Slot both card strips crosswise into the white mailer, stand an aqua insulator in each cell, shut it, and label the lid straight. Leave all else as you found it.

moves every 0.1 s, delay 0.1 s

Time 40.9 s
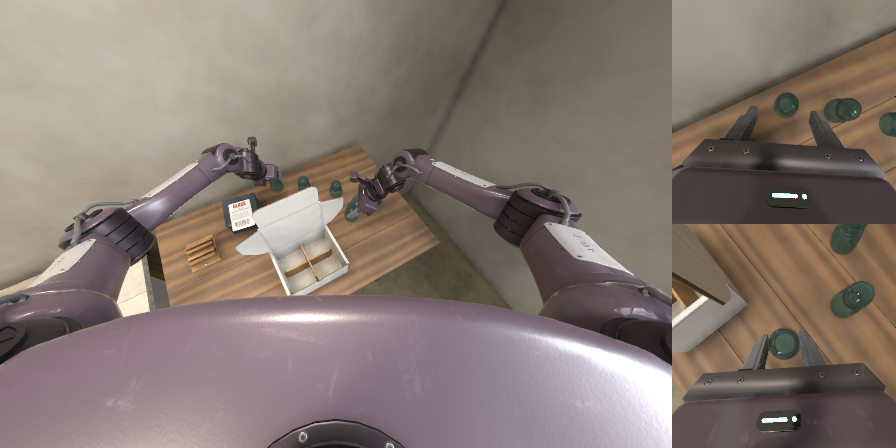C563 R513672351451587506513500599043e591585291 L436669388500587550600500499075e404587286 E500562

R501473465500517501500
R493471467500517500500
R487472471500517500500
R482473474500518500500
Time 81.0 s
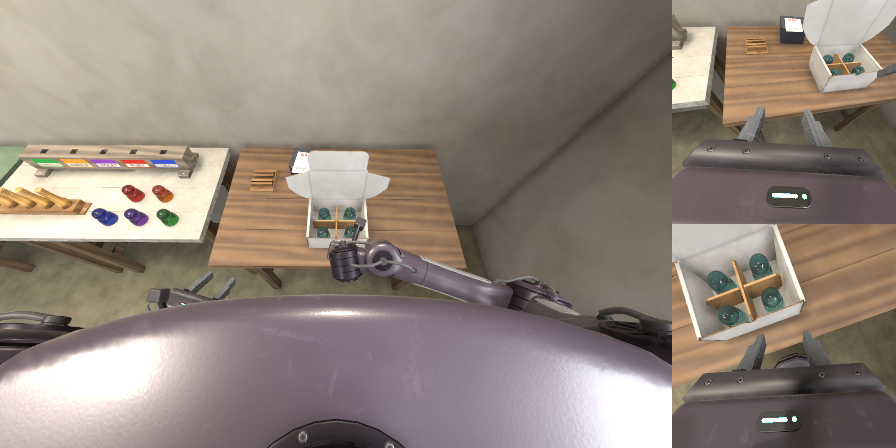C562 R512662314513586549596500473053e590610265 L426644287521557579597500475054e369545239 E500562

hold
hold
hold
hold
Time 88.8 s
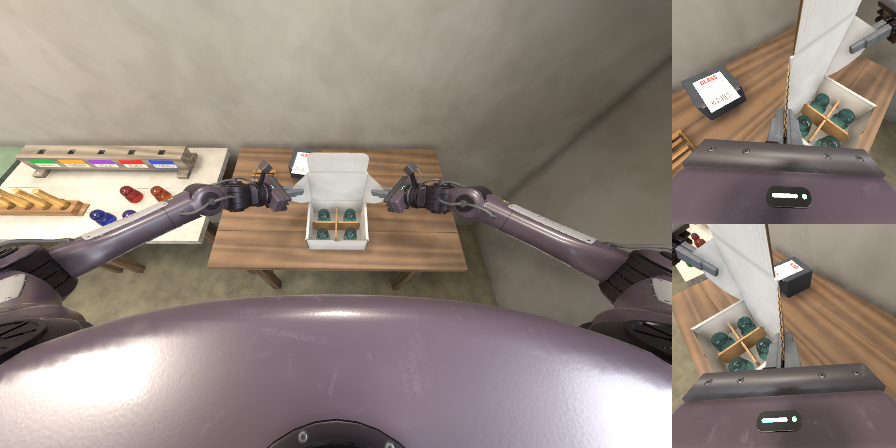C562 R529649358438556555567500575002e617582264 L472649359562556555566500425002e383583265 E500562

R495500496500519500500 L504499496500482500500
R495500496500518500500 L505499496500482500500
R495500496500518500500 L505499496500482500500
R495500496500518500500 L505499497500482500500
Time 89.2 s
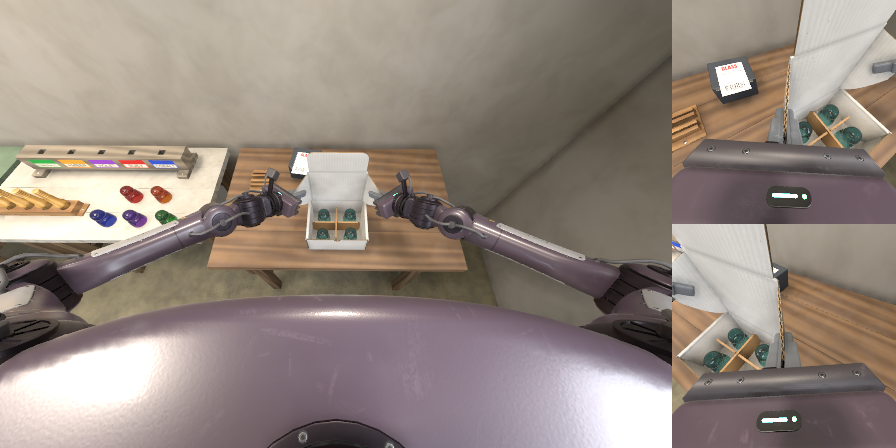C562 R528649357457556571585500552002e615587261 L473649357543556570585500447002e385587262 E500562

R494500497500518500500 L506499497500482500500
R494500498500518500500 L506499498501482500500
R494500498500518501500 L506499498501482500500
R494499498500518500500 L506499498501482500500
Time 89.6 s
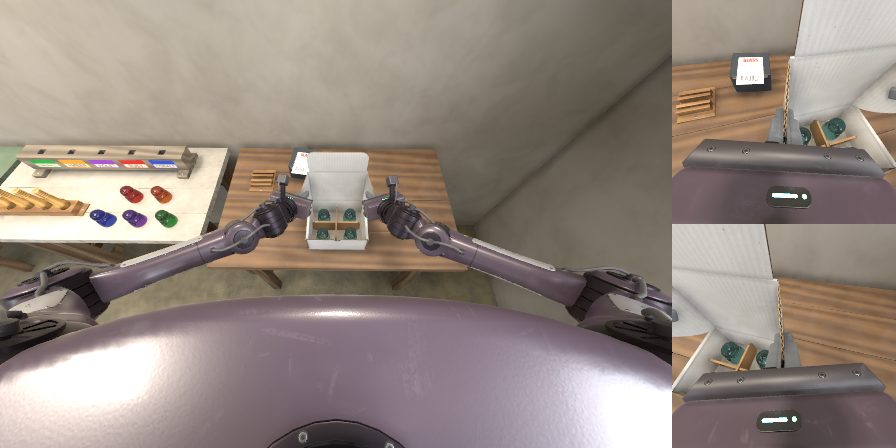C562 R526649356479556580597500525002e608596262 L475649356521556580597500474002e392596263 E500562

R494499498500518500500 L506499499501482500500
R494500498501517500500 L506499499501483499500
R495502495505514501500 L506501495505487499500
R496504491510510501500 L504504491510491499500
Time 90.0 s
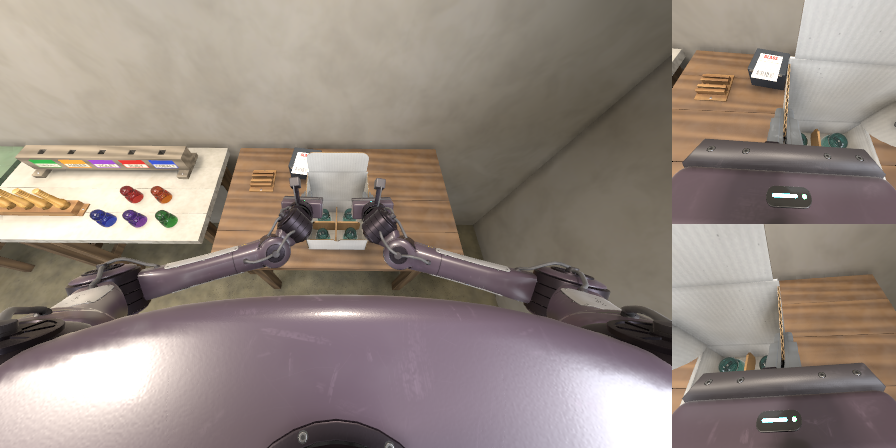C562 R523650355501554584600500499002e596603268 L477649355500554584600500500002e403602269 E500562

R497507487514505501500 L503506487514495499500
R498509485516501500500 L502509485517499500500
R499511485518499500500 L501511485518501500500
R499512486517499500500e482517482 L501512486517501500500
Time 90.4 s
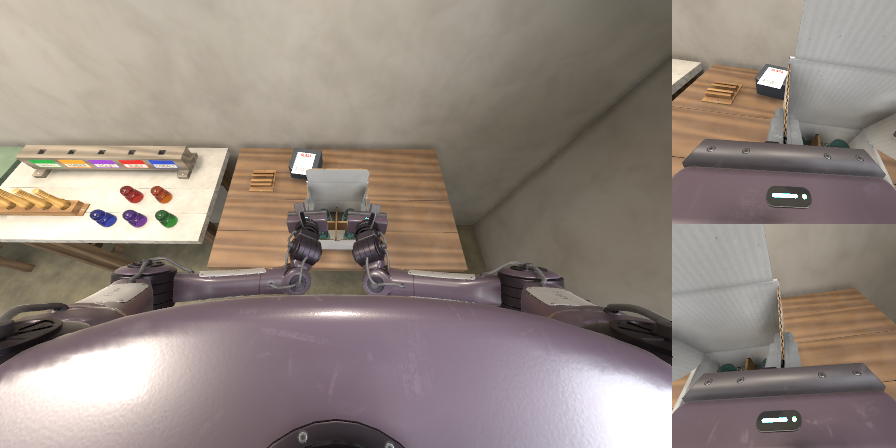C562 R523653350505529596600502494002e588608268 L478653350496529596600498505003e412608269 E500562

R499513487516500500500e479519477 L501513488516500500500e520518481
R499514488515500500500e478518479 L501514489515500500500e522519477
R499512490511500500500e481513483 L501512491511500500500e518514482
R499510492506500500500e486508488 L501510493506501501500e513508488
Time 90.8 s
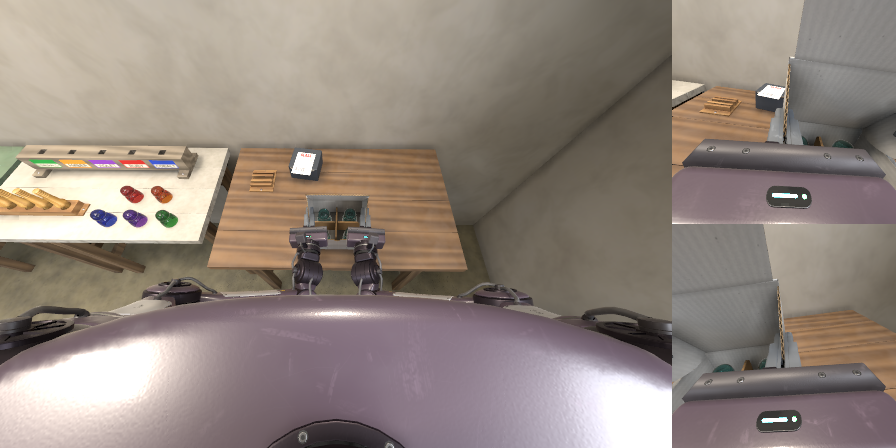C562 R523657346505503600600503495002e578616259 L478657346496503600600497504002e422616261 E500562

R499507495502499500500e494504493 L501507495502501501500
hold
hold
hold
R499504497497500500514
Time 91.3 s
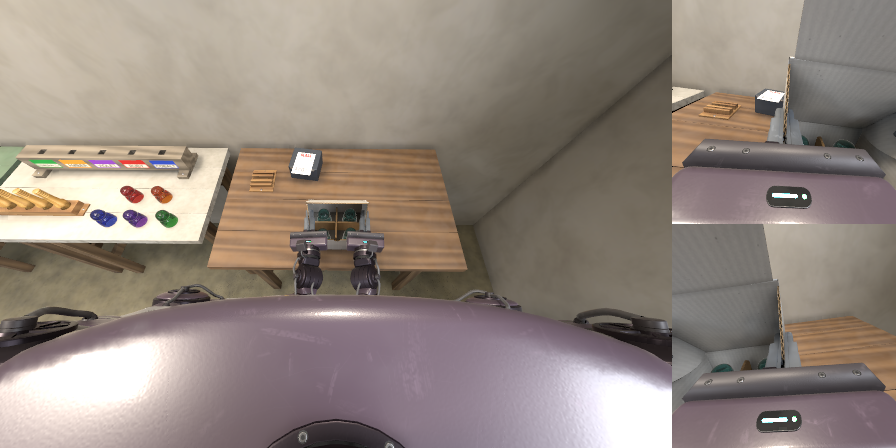C562 R523658345505499600600503495002e576617258 L478658345496499600600497504002e424617260 E500562

hold
hold
hold
hold
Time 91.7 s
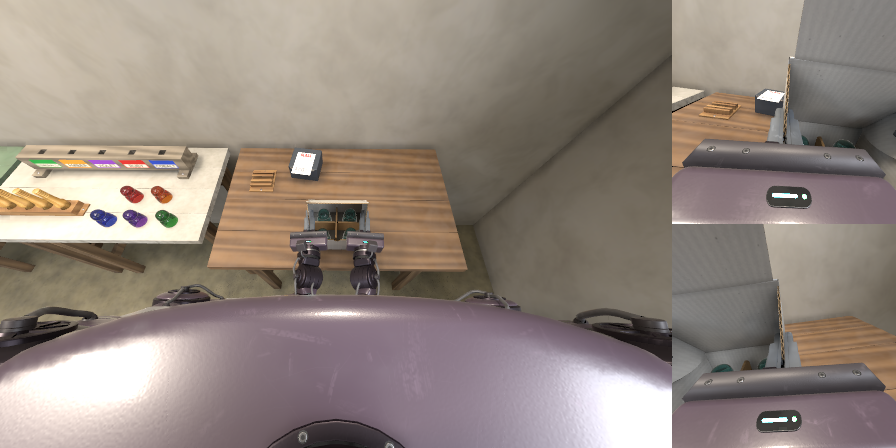C562 R523659344506500600600503494011e575617257 L478658345496499600600497504002e424617260 E500562

hold
hold
hold
R499499492
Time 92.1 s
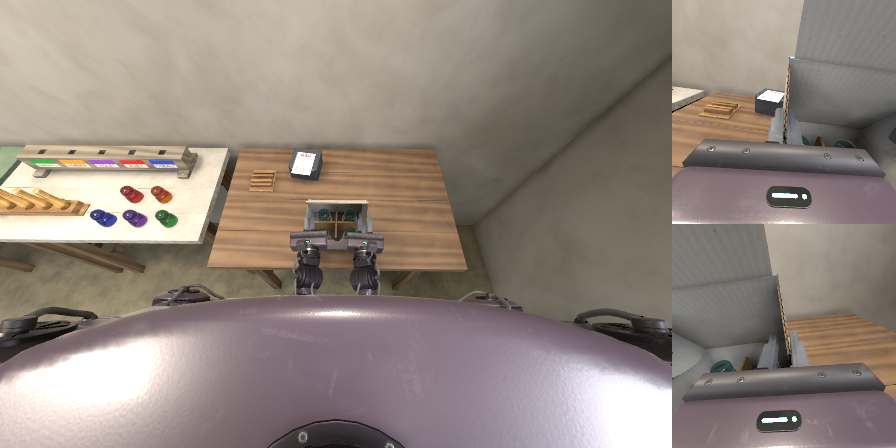C562 R523659344505502600600503495016e576617257 L478658345496499600600497504002e424617260 E500562

R498498479e503504482
R498499469499498499540e507504470
R498498465499496498540e512501468
R499497473498493497540e521496478
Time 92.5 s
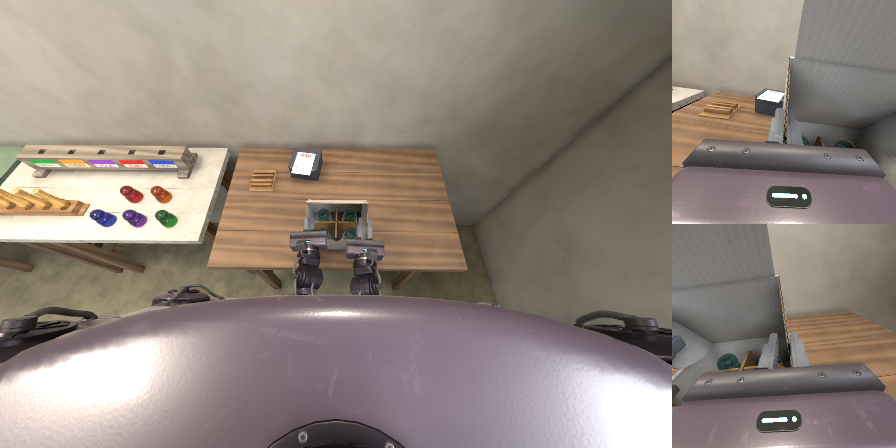C562 R522659335503503600600502497016e579618246 L478658345496499600600497504002e424617260 E500562

R500497486495488495540
R502495496494485494538
R502491499494484493500
R501487498493483493500
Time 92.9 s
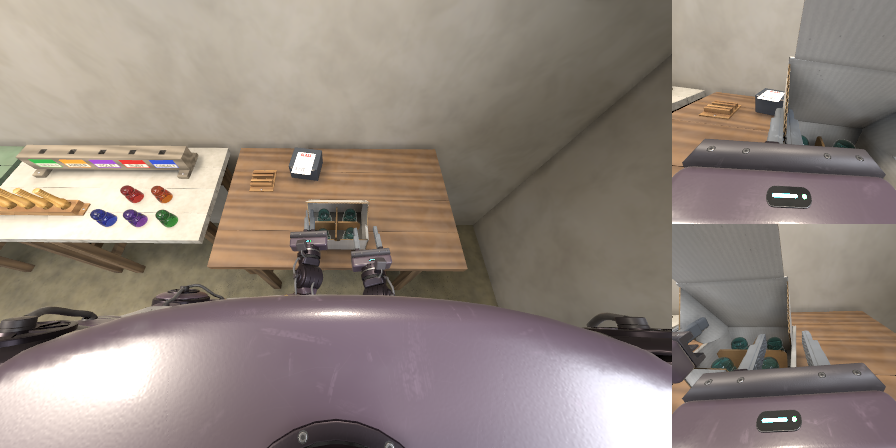C562 R522657329485511598599495515056e596611247 L478658345496499600600497504002e424617260 E500562

R501483498493484493500
R501480499493484493500
R500477500493484494500
R500474500493483494500
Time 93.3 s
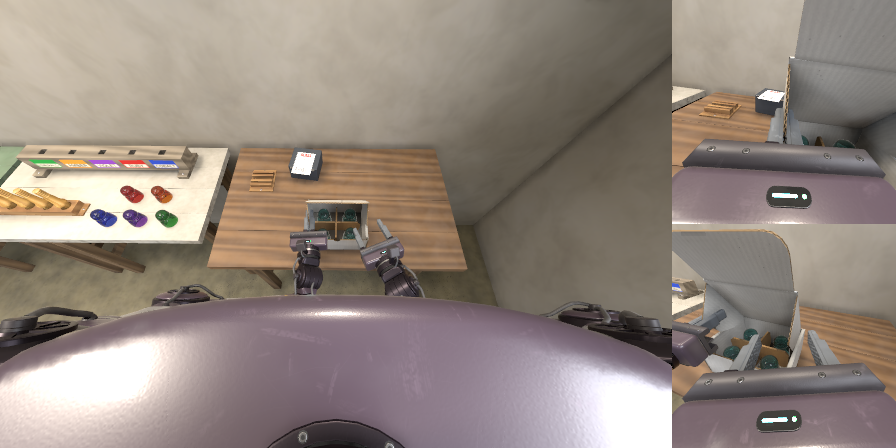C562 R523649329463524590591488540067e613595251 L478658345496499600600497504002e424617260 E500562

R499471501494483493500
R499469502494484493500
R498468503493484493500
R497468503493483493500
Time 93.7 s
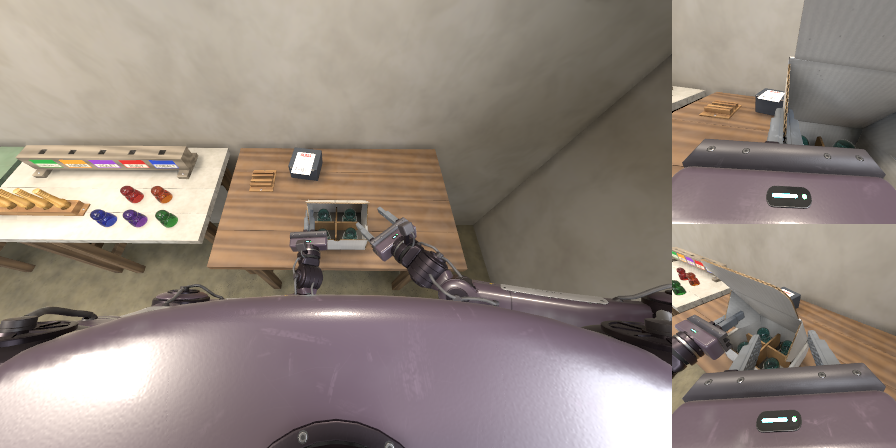C562 R523636330446537576576484563067e624575253 L478658345496499600600497504002e424617260 E500562

R497468504493483493500
R496469506493484493500
R495471507493484493500
R494475508492483493500
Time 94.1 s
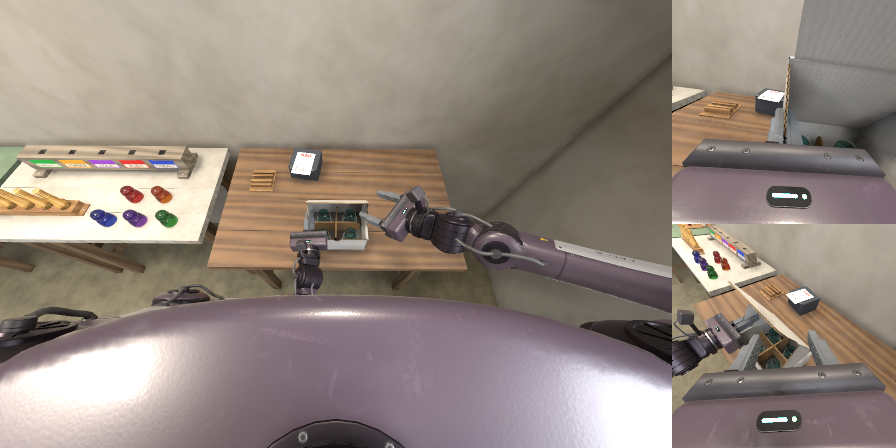C562 R521622332434550556557484581067e627563254 L478658345496499600600497504002e424617260 E500562

R493479510492483493500
R491483511493484493500
R489490513493484493500
R487499515493484493500e478503545
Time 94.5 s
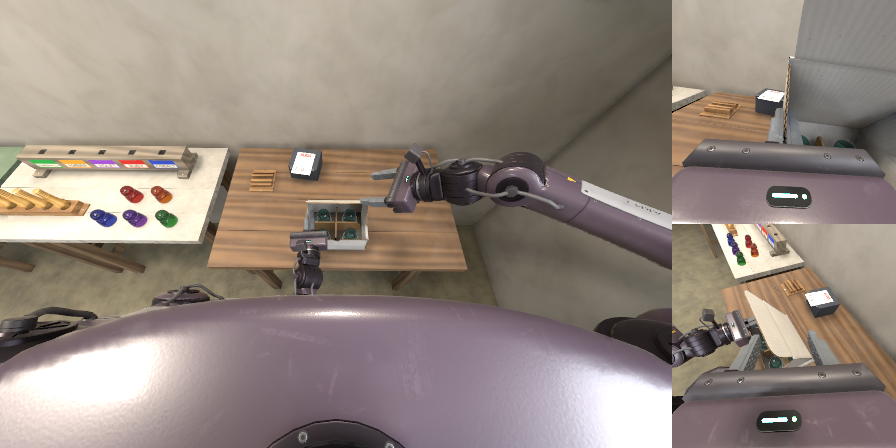C562 R518614337429562533533489594067e623564267 L478658345496499600600497504002e424617260 E500562

R484508517493484493500
R483516517493484493500
R483522516494486493500
R486523508496490495500
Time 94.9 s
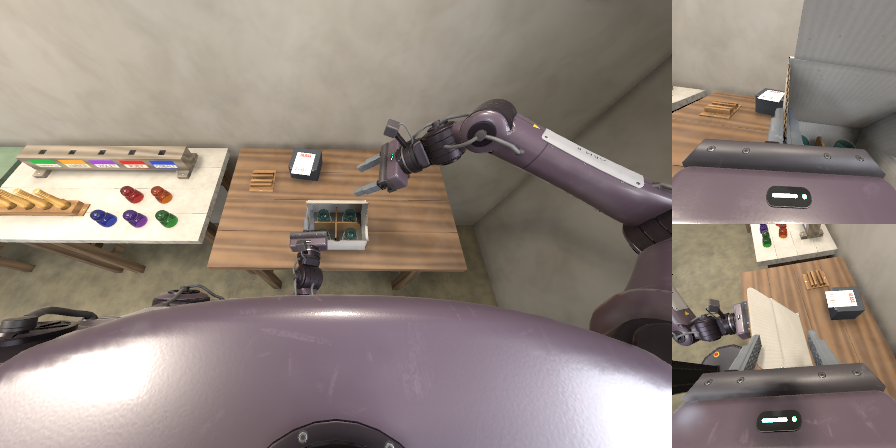C562 R512619345431572508509498600067e609565287 L478658345496499600600497504002e424617259 E500562

R492521494498495498500
R498517484500498499500
R500515480
R500516481
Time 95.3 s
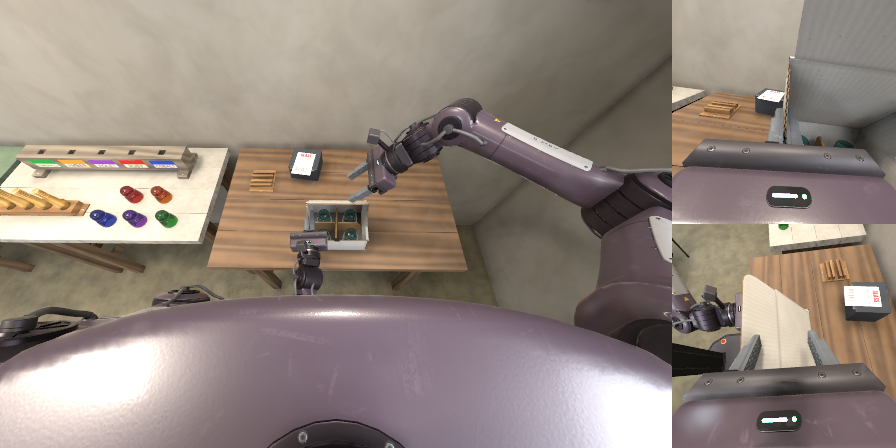C562 R509628342433574501501500600067e608568288 L478658344496499600600497504002e424617259 E500562

R500519482
R500522484
R500524488
R500525494
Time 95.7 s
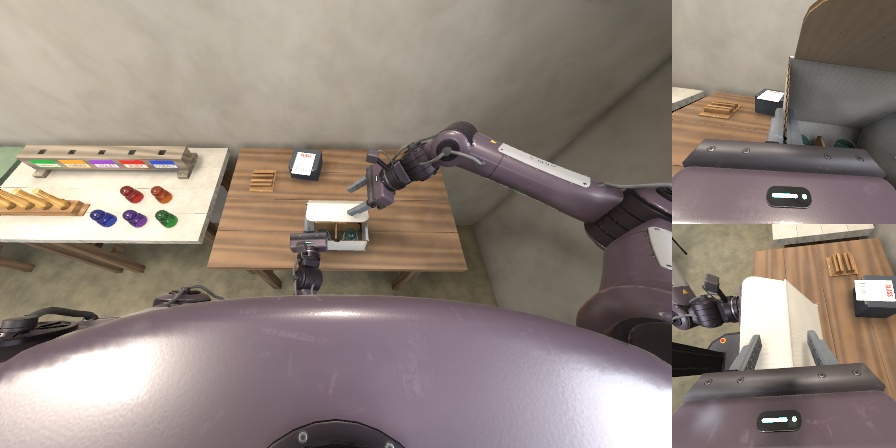C562 R509636337433574501501499600067e609571285 L478658344497498600600497503003e424617259 E500562

R500524501
R500522507
R500520511
R500514511
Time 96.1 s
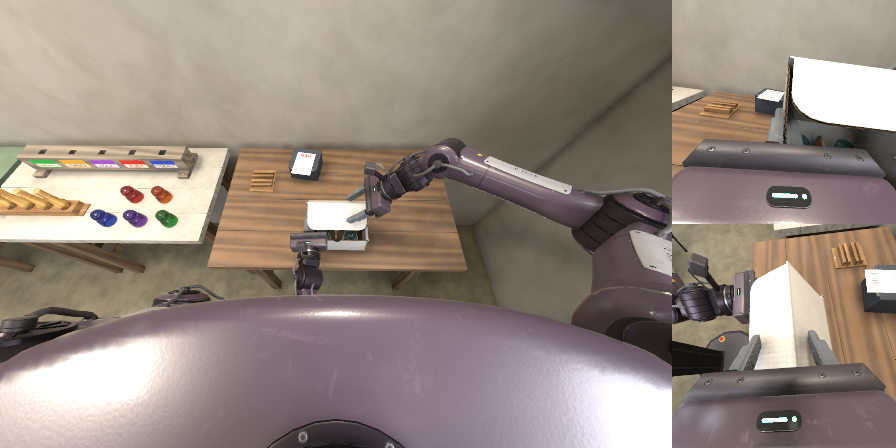C562 R509645339433574500501500600067e606575287 L478658345496499600600497504002e424617260 E500562

R500507505
R500502501
hold
hold
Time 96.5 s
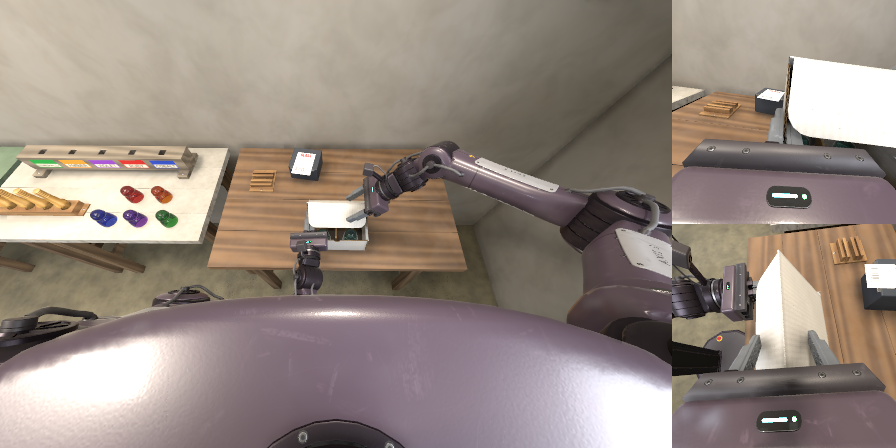C562 R509648341433574500501500600067e605575288 L478658345496499600600497504002e424617260 E500562

L500502500498500500512
hold
hold
hold
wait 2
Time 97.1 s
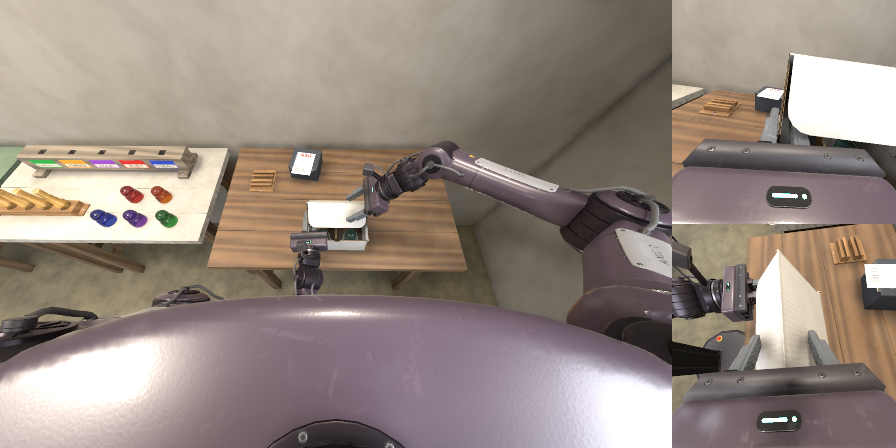C562 R509648340433574500501500600067e605575287 L478659344496501600600497504015e424617259 E500562

L500499499
hold
L500499492
L501499479e497505482
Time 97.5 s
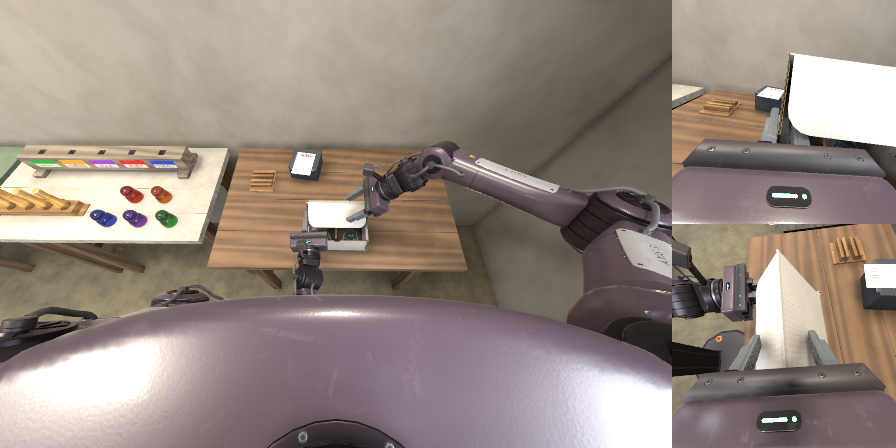C562 R509648340433574500501500600067e605575287 L478659343496501600600497504015e423617259 E500562

L500499468e495507469
L498498462e494505467
R500502498503500500500 L486496466500500500536e485500467
R500508496506500500500 L467494475500499499500e471492466
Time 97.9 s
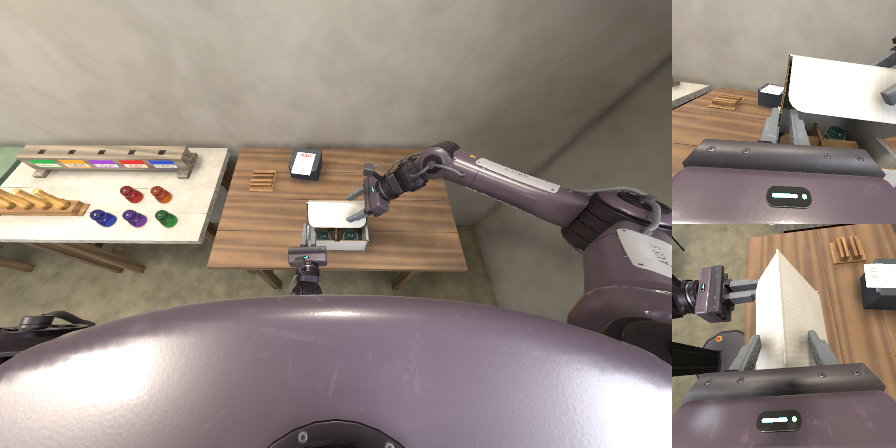C562 R509648340433574502501499600067e605575287 L476658329496502600600497504014e419618244 E500562

R499513494509500499500 L455492491498498495500e466487470
R499515493511500499500 L454493509496497490500e470486475
R499516493512500500500 L458494521495495486500e477488485
R500517494511500500497 L463495526494494484500e480489498
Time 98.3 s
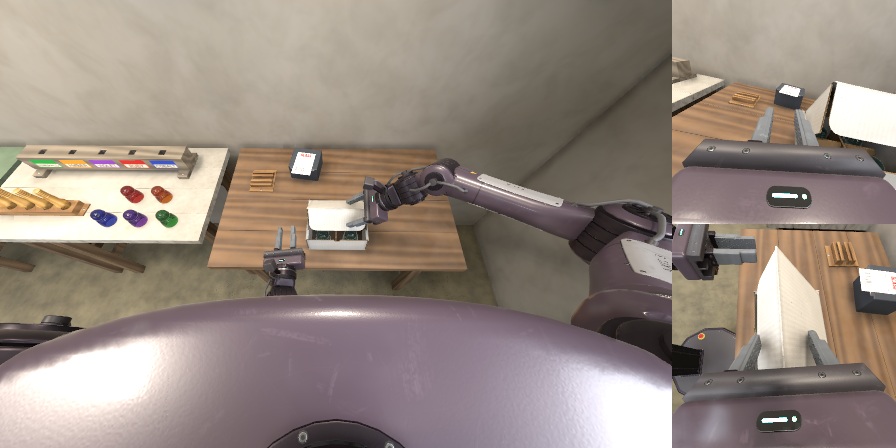C562 R509653338433573514501483598067e609578282 L457655331492508599598484509045e406613234 E500562

R500517494510500499496 L469495528493494484500
R500517494508500499509 L474495530493494485500
R500514494 L480495530492494485500
R500510494495500500500 L485496530492494485500
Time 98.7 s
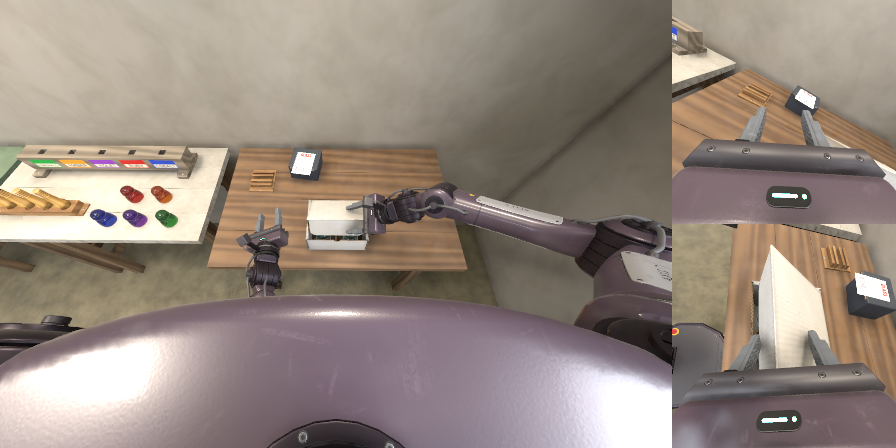C562 R509659336433571522501471596064e610580278 L445653345487521597590462521051e399608237 E500562

R500508494488500500500 L491497531492493485500
R500509494484500500500 L497497532492493485500
R500512493484500499500 L503499531492494485500
R499514492487500499500 L508500531493494485500
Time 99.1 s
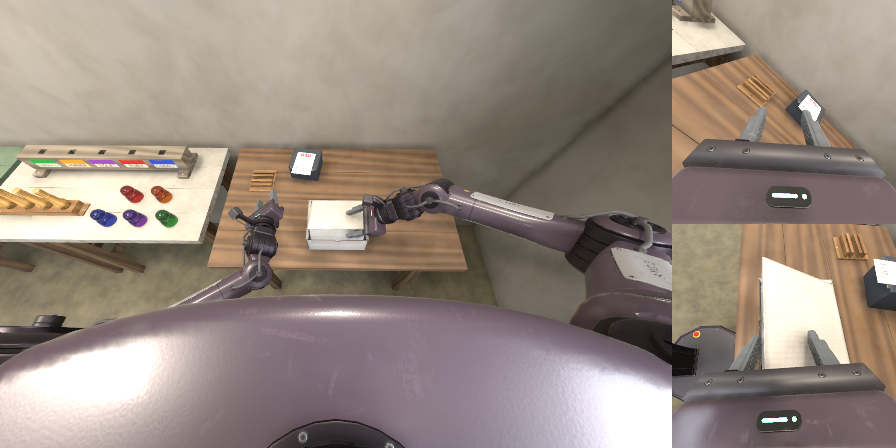C562 R509663334433574508501490599067e607581282 L443652359484536592576446535051e401609243 E500562

R499516490490500500500 L512501530494494484500
R500516491493500500500 L515502528494495484500
R500512493 L517504526495495483500
R500506496 L518506525496495483500
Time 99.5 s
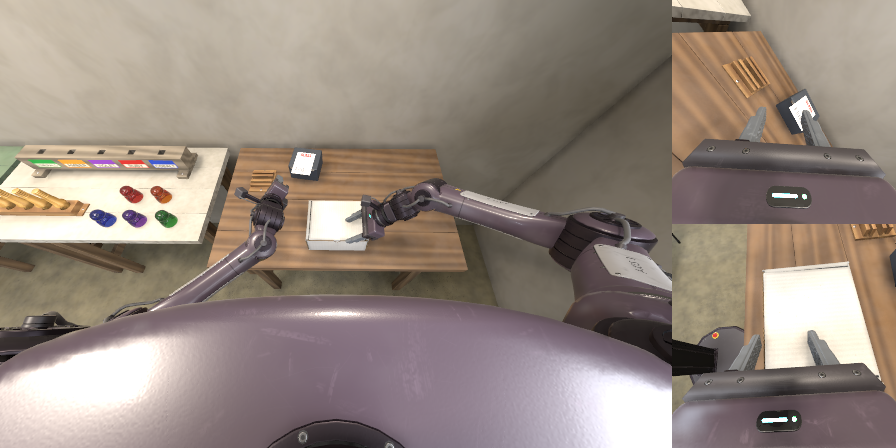C562 R509669331433574501501500600067e604583283 L449654372486548587557432547051e410614250 E500562

R499496497 L519507523497497483500
R499485498 L518508522498498482500
R501477505500502501460 L517509520498498482500
R505479511501506503460 L515510518499498482500
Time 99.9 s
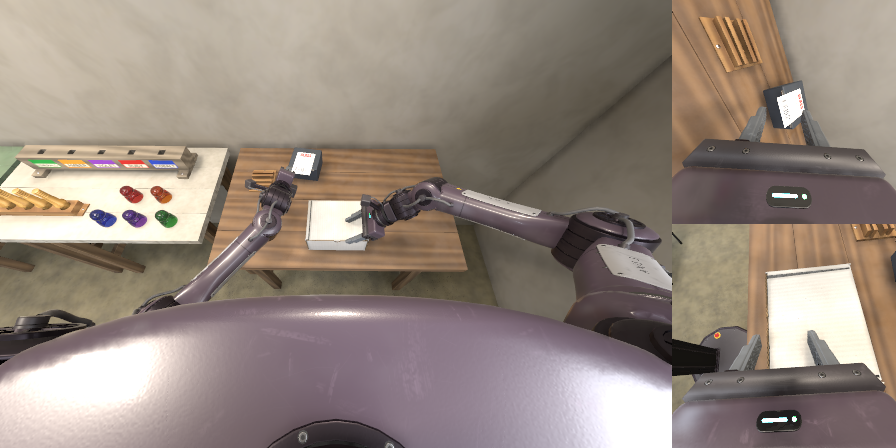C562 R509664331433574501502500600067e605581282 L457658383496554584535422552051e420617255 E500562

R507486518501510505460 L513510516500499482500
R509492524501513507500 L512510515500500483500
R510496526502514507500 L510509512500500485500
R511496527502514507460 L507506508500500489500
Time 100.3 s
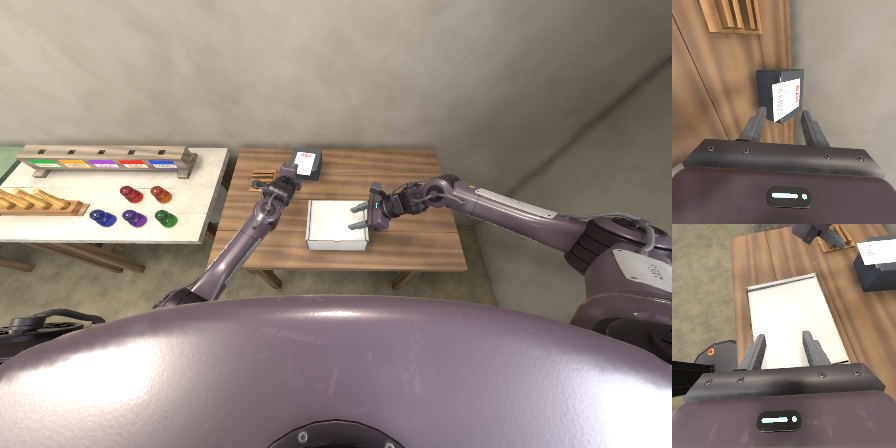C562 R513660341428567515520499598038e608582278 L462663390509554584513416552051e427617259 E500562

R511496527502514507462 L504503504500500493500
R510497525502513507500 L500501501
R509497520502511506500
R506498514502508504500
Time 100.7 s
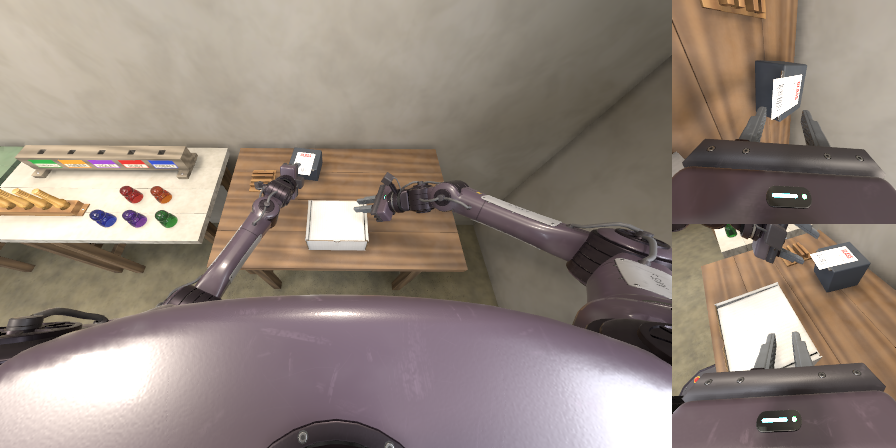C562 R517659353426559531539500592008e609584275 L463664391513553584508415552051e428617260 E500562

R504498509501505502500
hold
hold
hold
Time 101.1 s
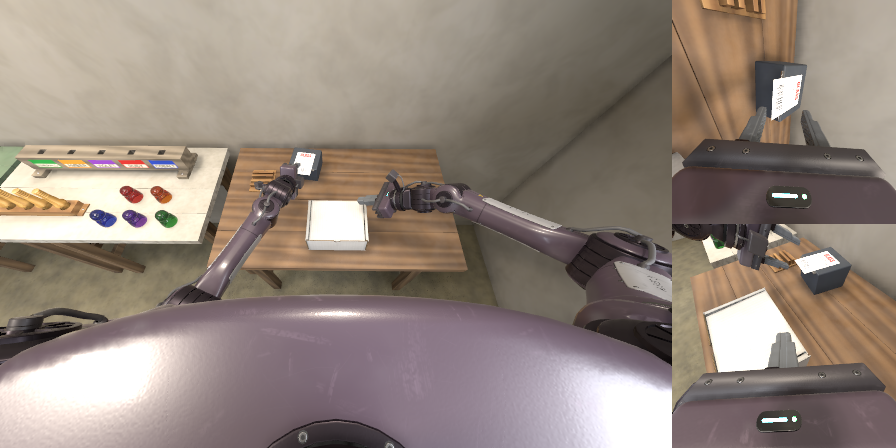C562 R519658355426558535543500590000e609585274 L463664391512553584508415552051e428617260 E500562

hold
L501504506
L501509513
L502509517500501500500
L501510516
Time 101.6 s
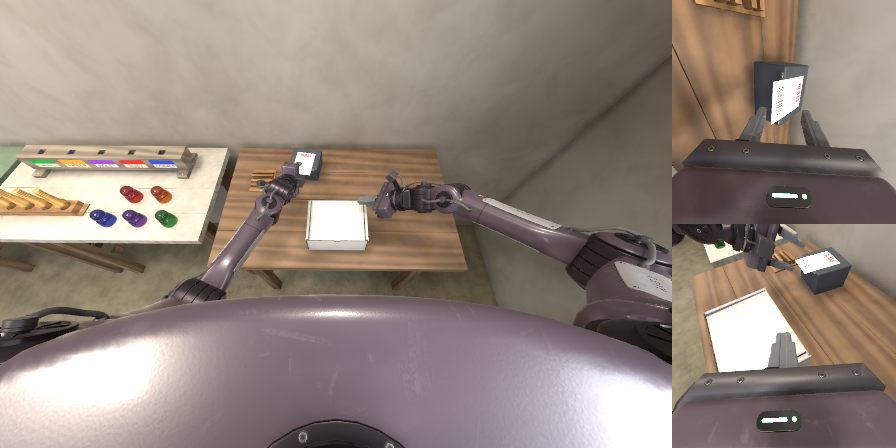C562 R519658355426558535543500590000e609585274 L464667396513553584508415552051e431616266 E500562

L501509515
L501508512
L501504506
hold
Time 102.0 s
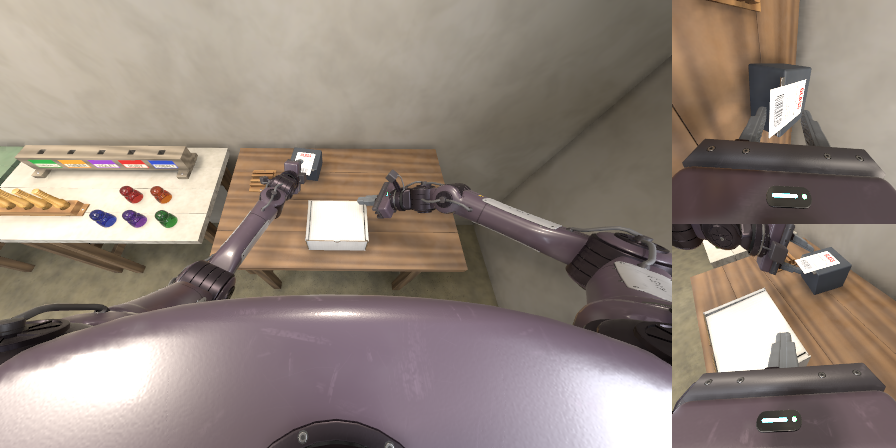C562 R519658355426558535543500591000e609585274 L465671402513553584508415553051e435613272 E500562

L499498499
L499498499500500500460
L499499499500500500460
L499499499500500500460
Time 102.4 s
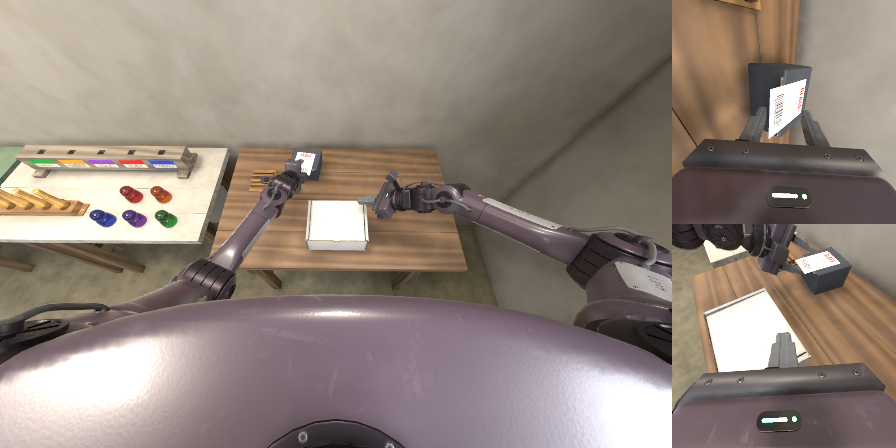C562 R519658355426558535543500591000e609585274 L465671402513553584508415553051e435613272 E500562

hold
L499499499500500500460
L499498499501500500466
R499500500
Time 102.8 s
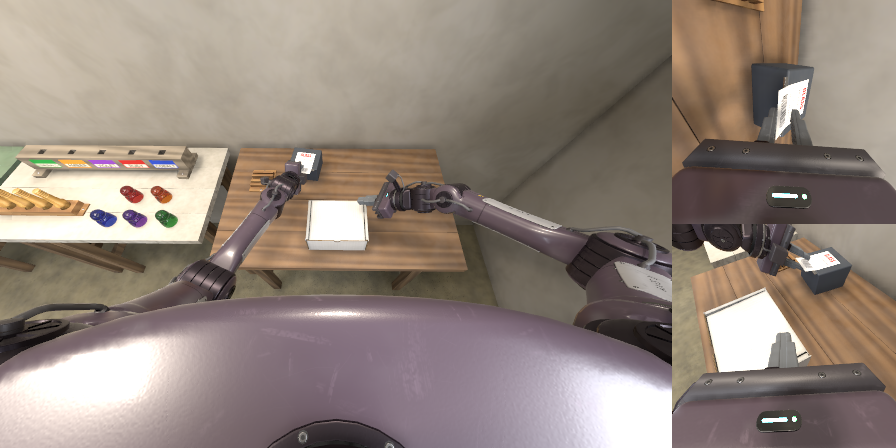C562 R519658356426557535543500591000e609585275 L465671402513553584508415552011e434613273 E500562

hold
hold
hold
L500498498
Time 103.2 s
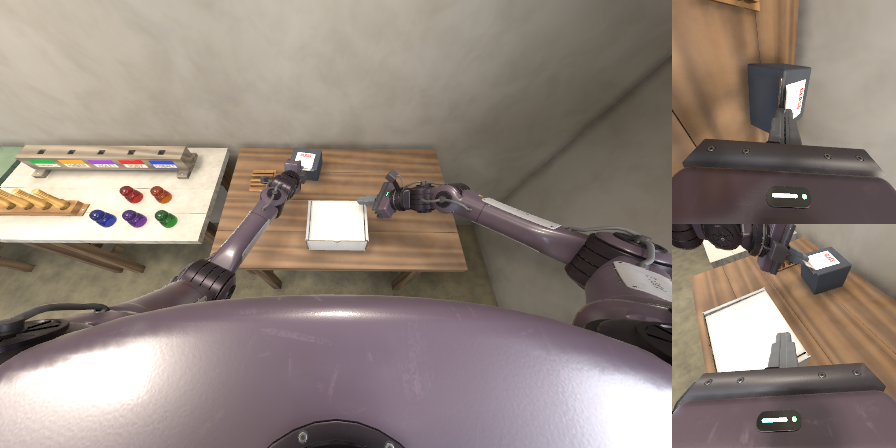C562 R519658355426558535542500591000e609585274 L464671402513553584508415552000e435613272 E500562

L500489498
L500478497
L499472496
L498468496
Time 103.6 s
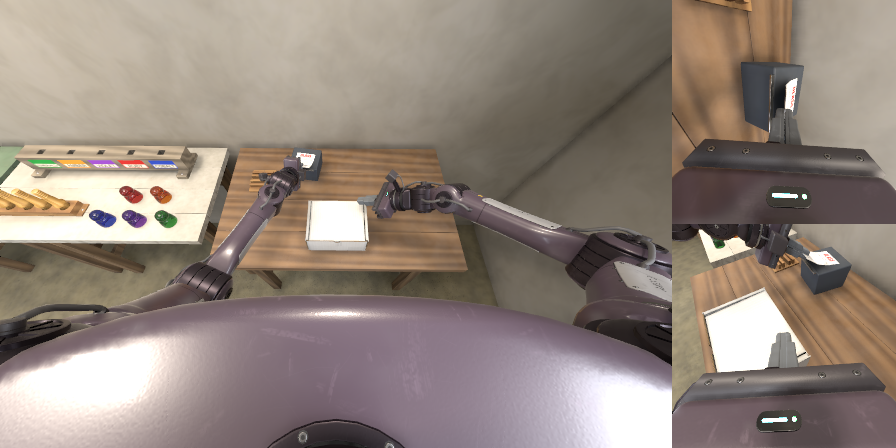C562 R518658355426558535542500591000e609585274 L465663401513553584509415552000e432614270 E500562

L498465495e496501495
L499463494
L499468494
L498475496
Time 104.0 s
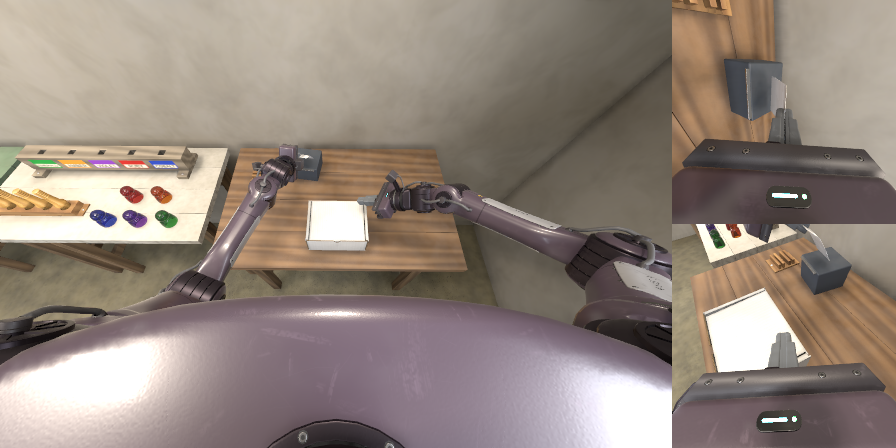C562 R519659355426558535543500591000e609585274 L464648399513553584509415552000e429615267 E500562

L499486497
hold
hold
hold
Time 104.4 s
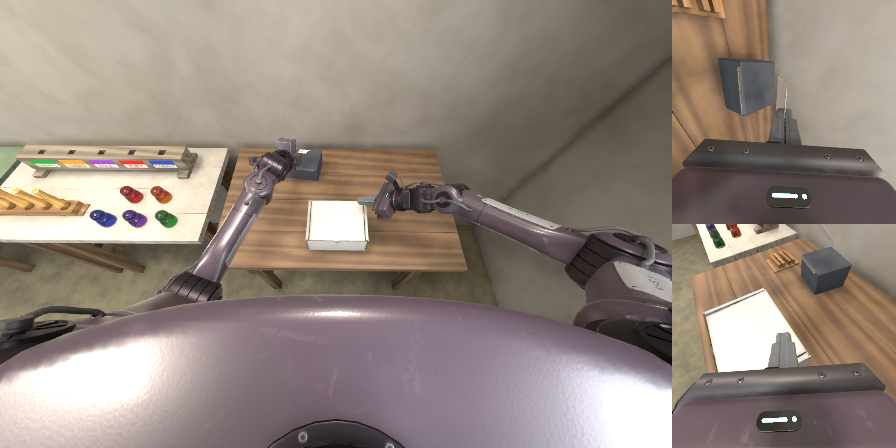C562 R519659355426558535543500591000e609585274 L464645399513553584509415552000e428615266 E500562

hold
B496500500
B483501500
B468501499
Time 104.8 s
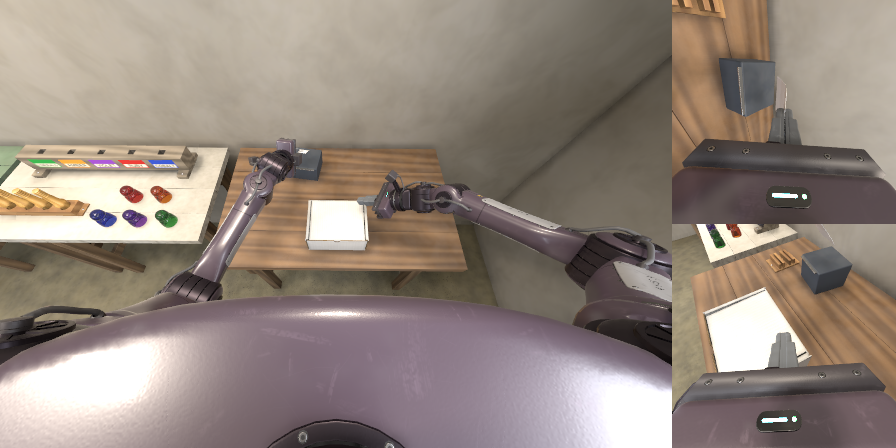C563 R518659354426558534542501591000e609585272 L464646398513553584509415553000e428615264 E500562

B458501498
R500496493501501500500 B458502499
B468502499
B485500500
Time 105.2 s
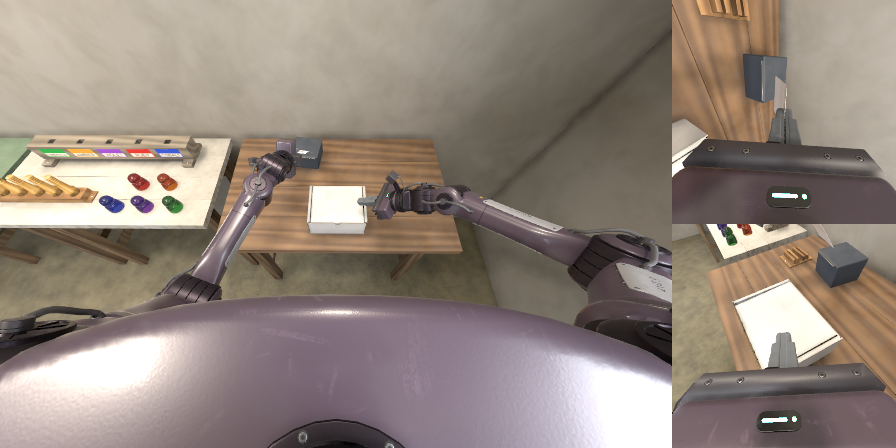C562 R519658356426557536543499590000e609585277 L464643400513552584509415551000e428615269 E500562

hold
hold
hold
hold
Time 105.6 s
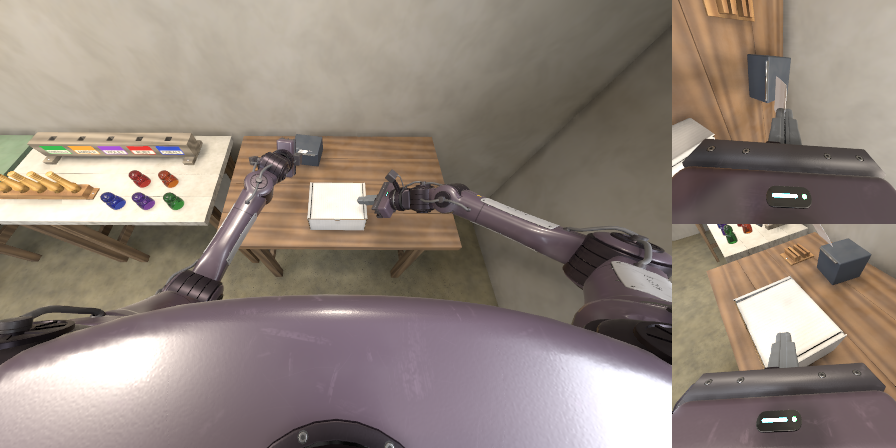C563 R518660355426558535543501590000e609585273 L464646399513554583509416553000e428615265 E500562

hold
hold
hold
hold
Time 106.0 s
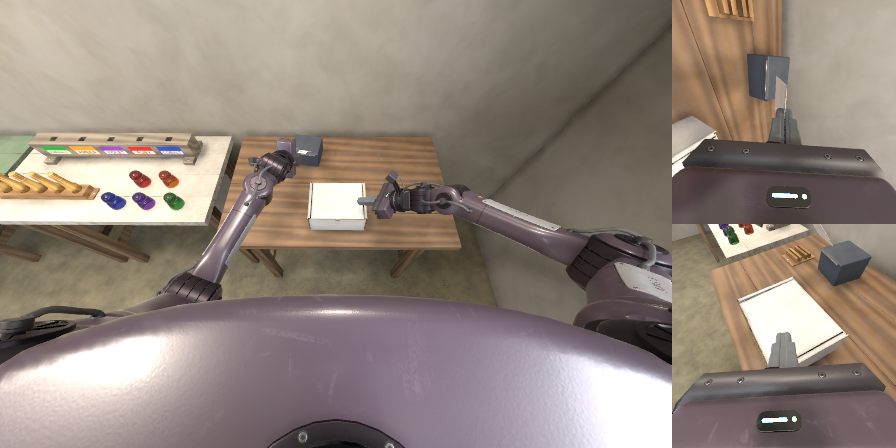C562 R519658356426557535543500590000e609585275 L464644399513553584509415552000e428615267 E500562

hold
R500499511 L508500490500499500500
R500498523 L517499479500498500500
R499497533 L525501471500497500500
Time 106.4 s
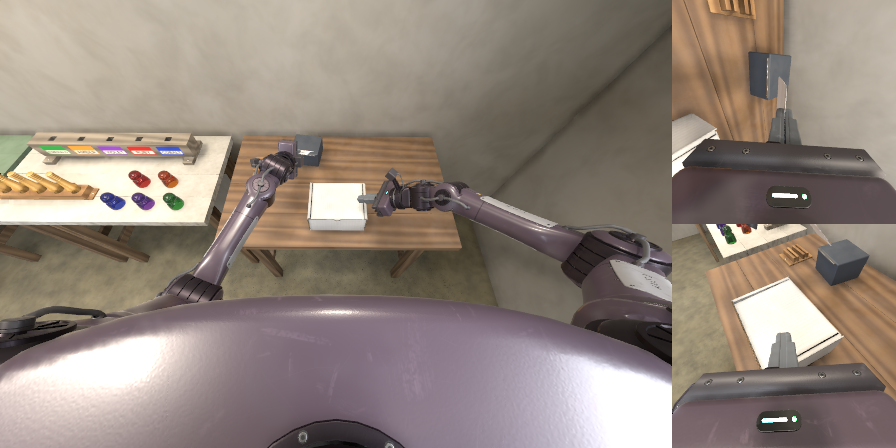C562 R519659361426557535543500590000e606585277 L468645395512553584508415553000e429616263 E500562

R500499537 L530502468500496500500
R500499532 L532503466500496500500
R500499522 L533503466501496500500
R500499510 L533503465501496500500
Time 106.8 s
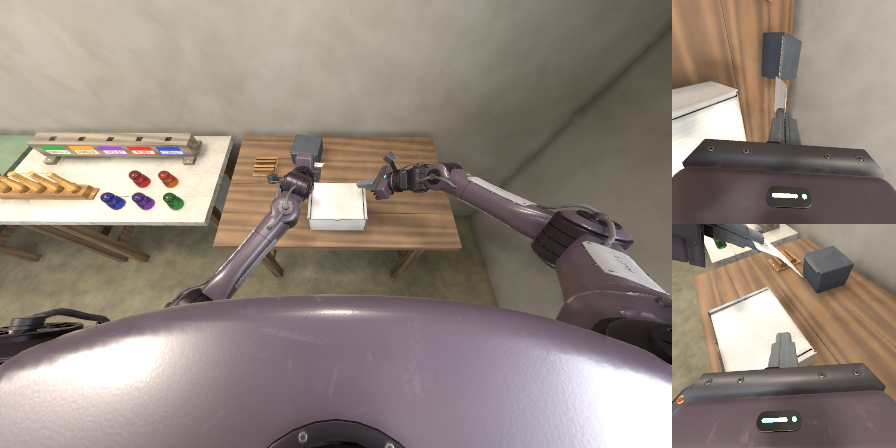C562 R519659375426557535543500590000e598585286 L482646380507553585505415553000e431619257 E500562

L532502464500496500500
L531501466500496500500e519504494
L528502469500496500500
L522502476500497500500
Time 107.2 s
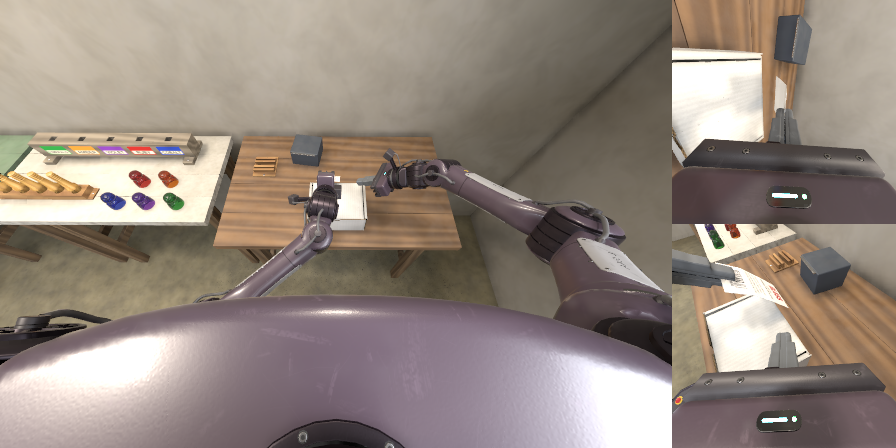C562 R519659376426557535543500590000e597585287 L496648366502553585501415553000e438621254 E500562

R499499500 L515501484500498500500
L507500492
hold
hold
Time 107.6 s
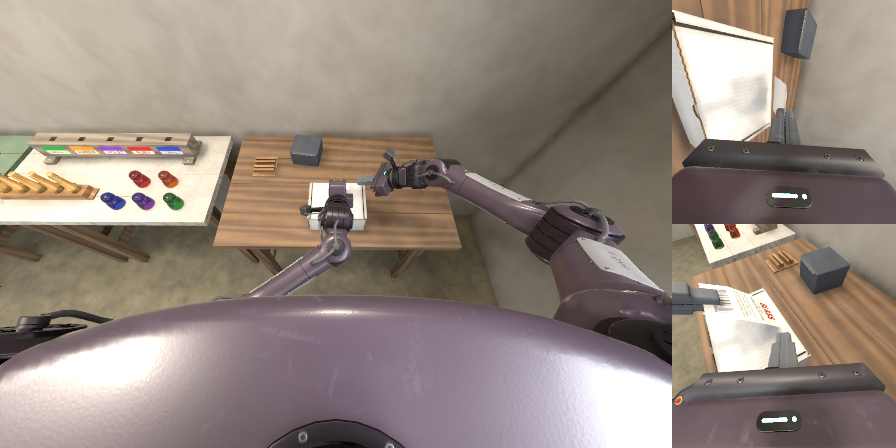C562 R519659376426557535543500590000e597585287 L500648362501553585501415553000e441621253 E500562

hold
hold
hold
R500499499 L498499499
hold
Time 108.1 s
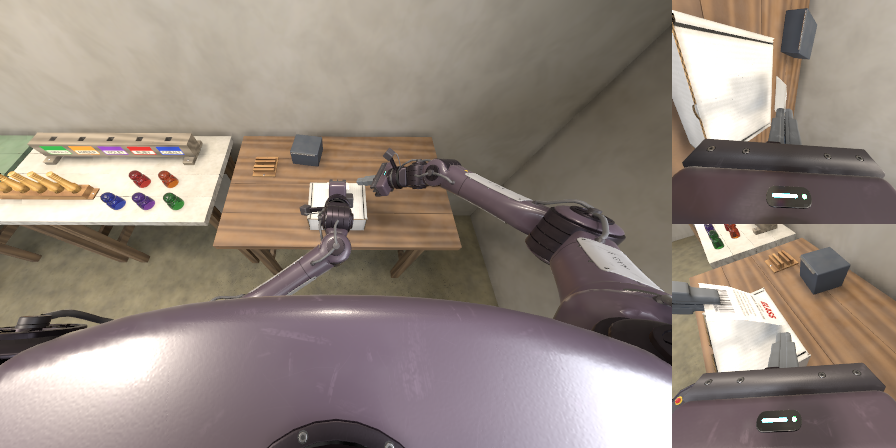C562 R519659376426557535543500590000e597585287 L500648362501553585501415553000e441621253 E500562

hold
hold
L500508498
L500515497500499500500
L500517497
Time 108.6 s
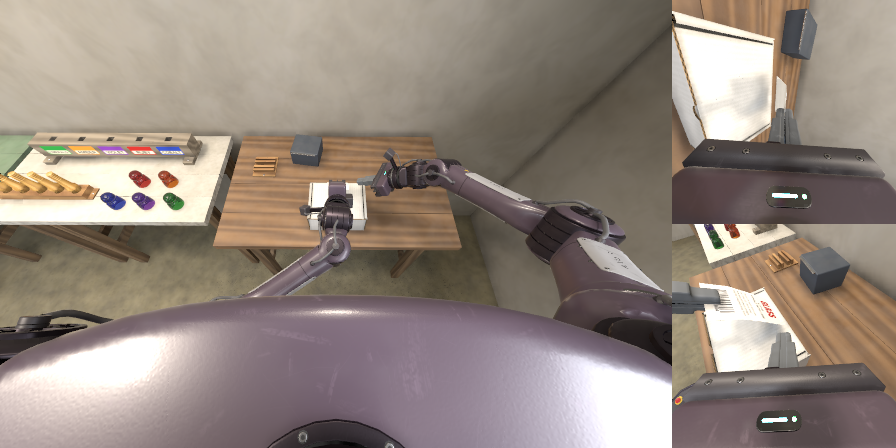C562 R519659376426557535543500590000e597585287 L500651362500553585501415553000e441621252 E500562

L499517495
L499516492
R497499499 L499516490
R487502500 L499515490
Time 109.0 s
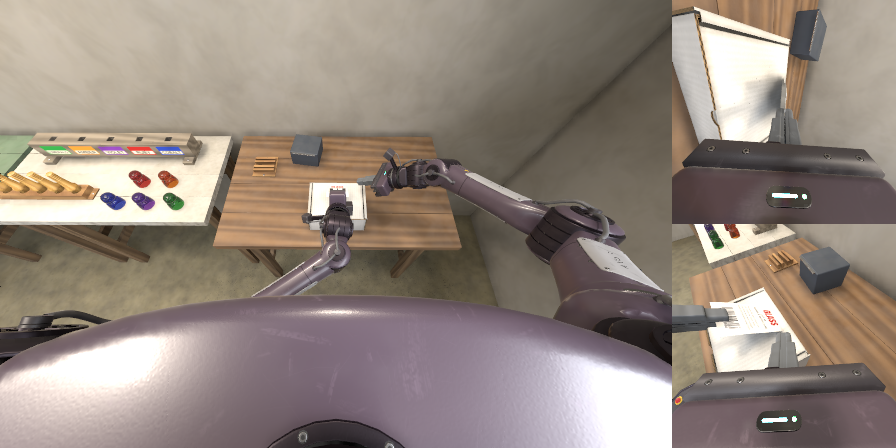C562 R519659376426557535543500590000e597585287 L500658359500553585500415553000e442621250 E500562

R476505501 L499515490
R469508502 L498515491
R468509503 L498514492
R471508502 L499507495
